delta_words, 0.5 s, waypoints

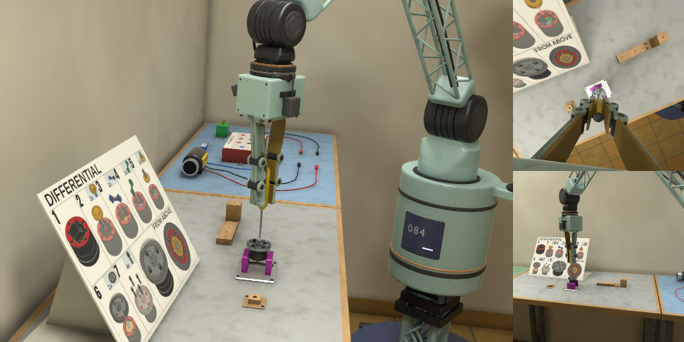R 43 407 1260, 0 100 0, 62 0 78, 21. Base. Camera 584, 2 28 96, 100 -7 0

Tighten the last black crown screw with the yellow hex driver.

R left 9 away 11 ccw 45 close 21 B500500500
